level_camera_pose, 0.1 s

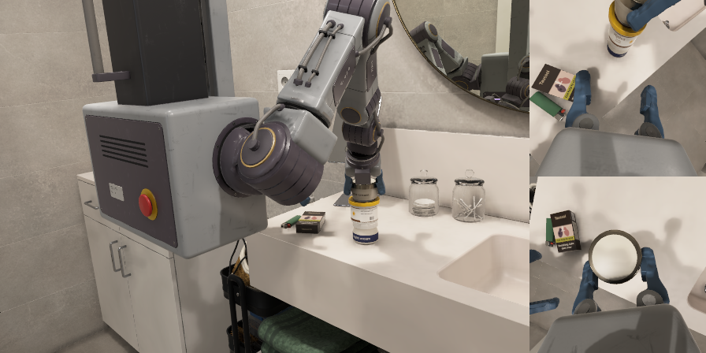R 202 305 1013, 12 85 51, 97 0 -23, 59. L 70 319 1044, 75 65 -11, -14 -1 -99, 72. Base. Camera 437, -2 25 97, 100 7 0
R550576503512585551597500477059 L518580511575565489486499401072 B500500500

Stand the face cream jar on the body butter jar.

R550577503512585552597500477072
